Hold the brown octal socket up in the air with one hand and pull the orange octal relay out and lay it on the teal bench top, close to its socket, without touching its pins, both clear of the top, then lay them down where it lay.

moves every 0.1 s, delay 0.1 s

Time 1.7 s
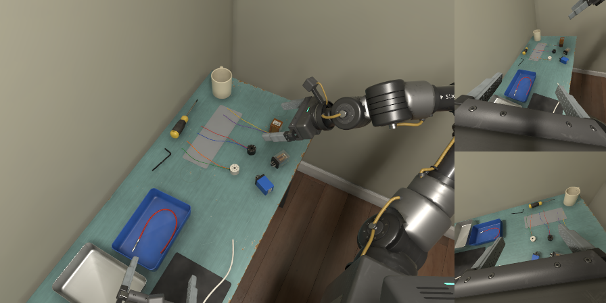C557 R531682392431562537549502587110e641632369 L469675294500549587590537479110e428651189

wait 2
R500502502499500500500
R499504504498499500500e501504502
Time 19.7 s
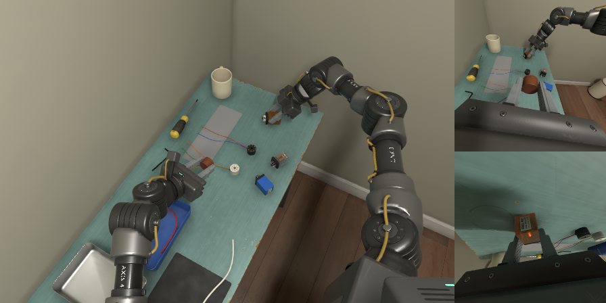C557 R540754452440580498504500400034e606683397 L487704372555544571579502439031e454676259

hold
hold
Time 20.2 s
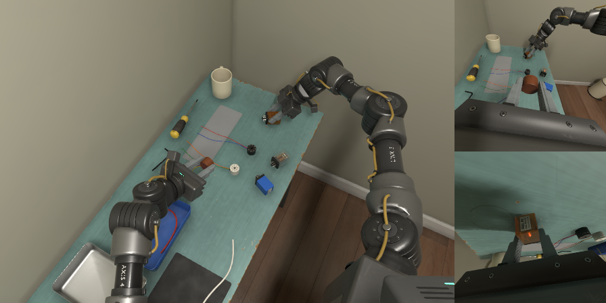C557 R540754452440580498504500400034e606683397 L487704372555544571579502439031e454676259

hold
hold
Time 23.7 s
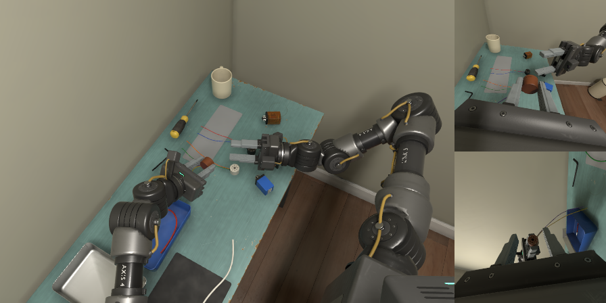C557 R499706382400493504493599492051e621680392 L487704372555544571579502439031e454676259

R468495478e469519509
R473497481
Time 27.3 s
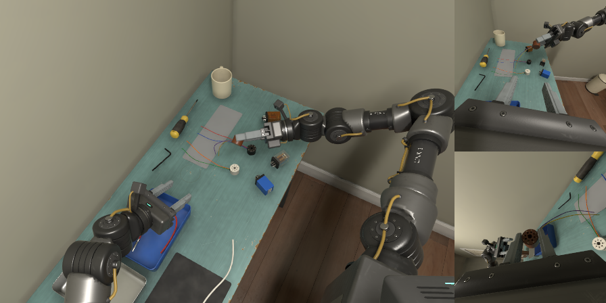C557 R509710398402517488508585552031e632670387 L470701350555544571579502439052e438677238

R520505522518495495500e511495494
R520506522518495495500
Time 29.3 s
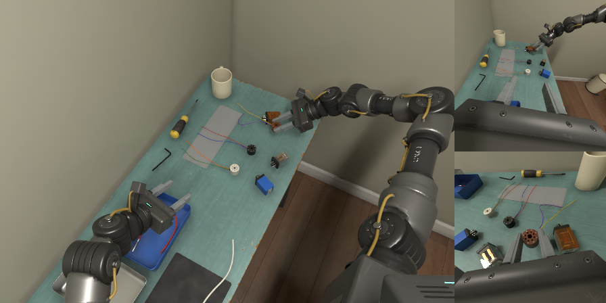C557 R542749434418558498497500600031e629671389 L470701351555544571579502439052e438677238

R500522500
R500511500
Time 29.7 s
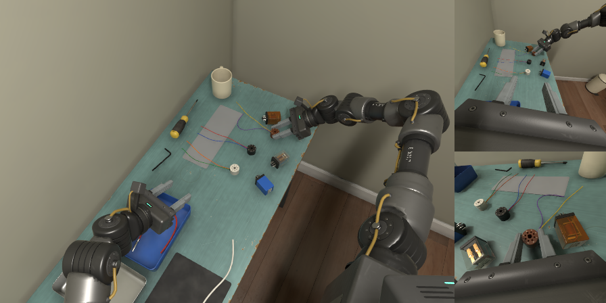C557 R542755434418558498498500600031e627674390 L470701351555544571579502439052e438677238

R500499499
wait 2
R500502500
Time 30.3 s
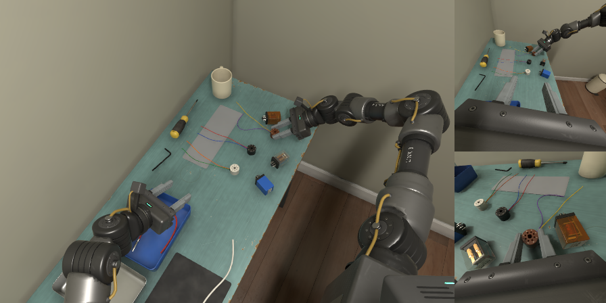C557 R542755434418558498498500600031e627675390 L470701350555544571579502439052e438677238

R500505500
R500500500
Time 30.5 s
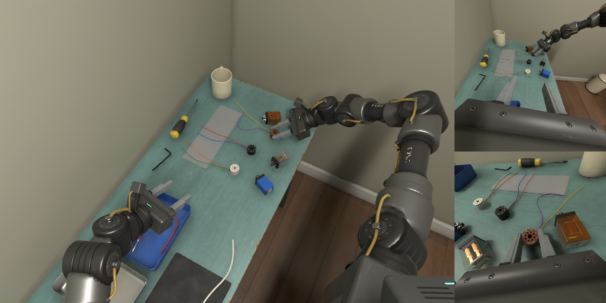C557 R542756434418557498498500600031e626675390 L470701350555544571579502439052e438677238

hold
R500500500
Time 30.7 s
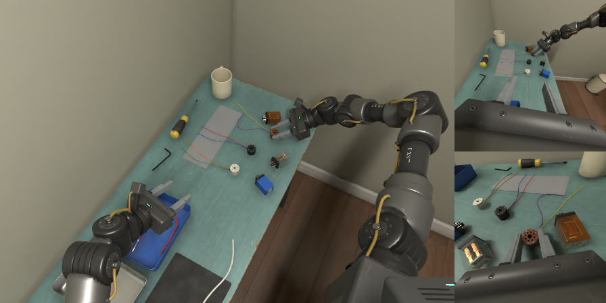C557 R542756434418558498498500600031e626675390 L470701350555544571579502439052e438677238

hold
hold
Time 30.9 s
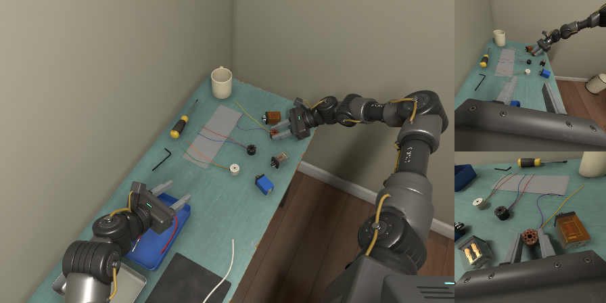C557 R542756434418558498498500600031e627675390 L470701350555544571579502439052e438677238

hold
R500500500500500500517
hold
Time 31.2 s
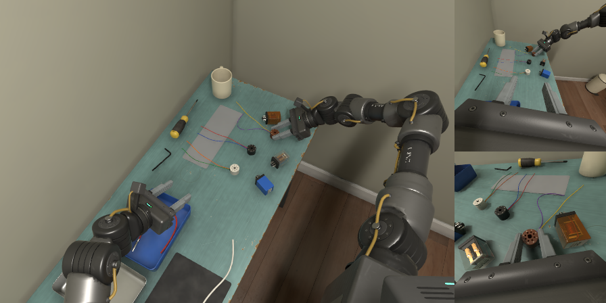C557 R542756434418558498498500600031e627675390 L470701350555544571579502439052e438677238

hold
hold
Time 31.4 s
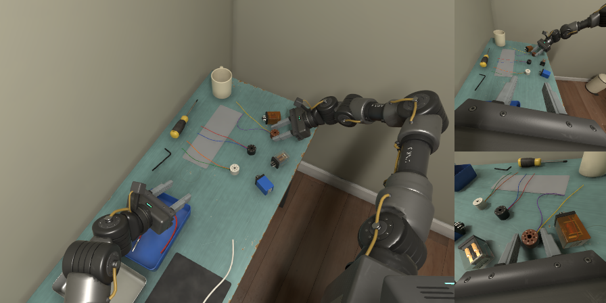C557 R542756434418558498498500600048e626675390 L470701350555544571579502439052e438677238

R501498500
R504490500
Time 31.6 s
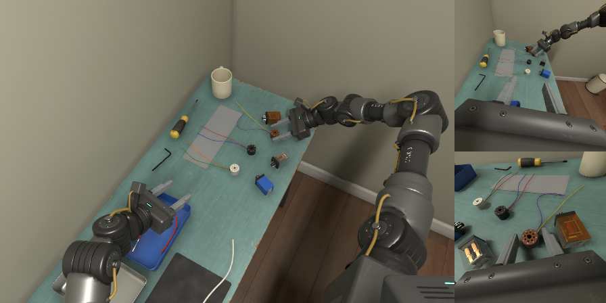C557 R542756434418558498498500600048e627675390 L470701350555544571579502439052e438677238

R509480500
R514468500
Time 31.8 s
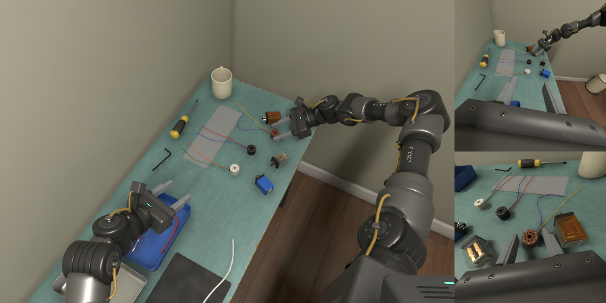C557 R544752434418558498498500600048e628672389 L470701351555544571579502439052e438677238

R517460500
R517457500
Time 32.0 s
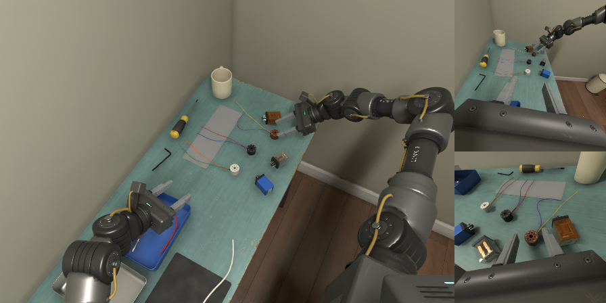C557 R547745434418558498498500600048e632667387 L470701350555544571579502438052e438677238

R516458500
R513466501
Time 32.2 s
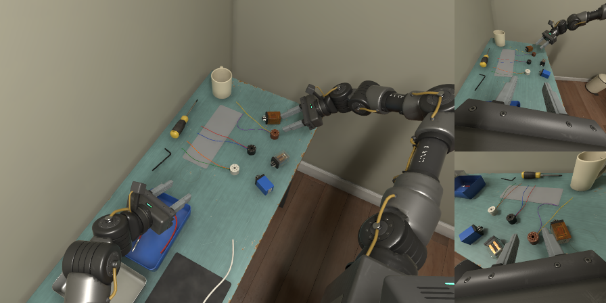C557 R550736434418558498498500600048e636662384 L470701350555544571579502438052e438677238

R510475501
R506486501
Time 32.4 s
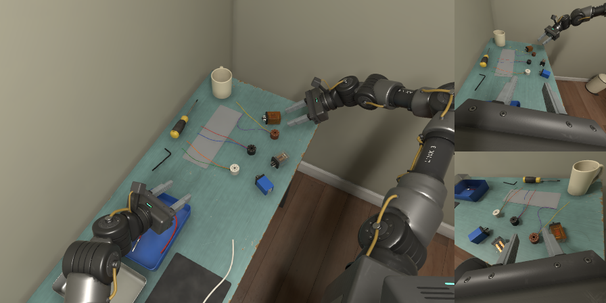C557 R553730435418558498498500600048e638659382 L470701350555544571579502439052e438677238

hold
hold
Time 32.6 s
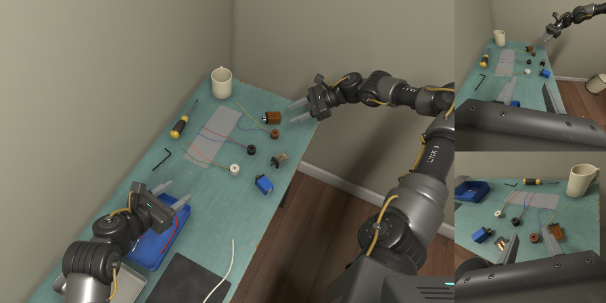C557 R553729435418558498498500600048e638658382 L470701350555544571579502439052e438677238

hold
hold
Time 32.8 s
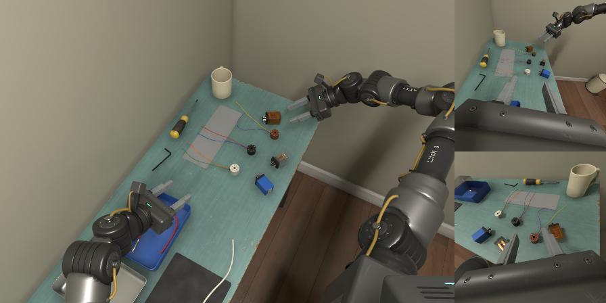C557 R553729435418558498498500600048e638658382 L470701350555544571579502439052e438677238

hold
hold
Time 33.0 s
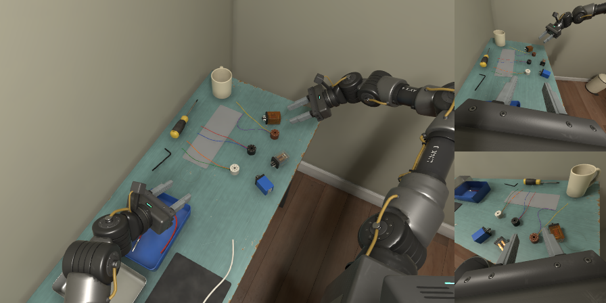C557 R553729435418558498498500600048e638658382 L470701350555544571579502439052e438677238

hold
hold
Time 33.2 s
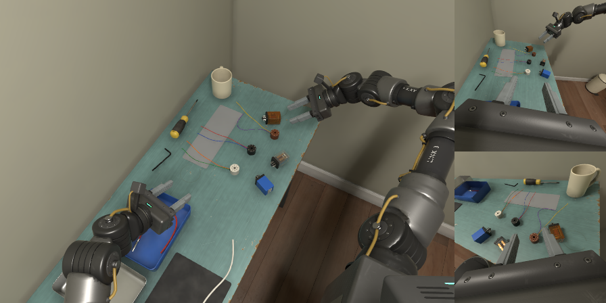C557 R553729435418558498498500600048e638658382 L470701350555544571579502439052e438677238

hold
hold
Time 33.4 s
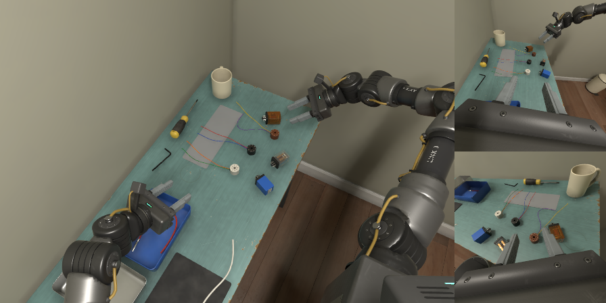C557 R553729435418558498498500600048e638658382 L470701350555544571579502439052e438677238

done
